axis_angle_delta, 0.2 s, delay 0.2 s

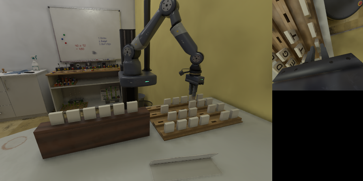R 364 338 76, 0 0 -100, -100 -9 0, 21. Base. Camera 1018 -149 359, -93 17 -32, 19 98 -3

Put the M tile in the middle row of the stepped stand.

position: 0.0 0.0 -2.6
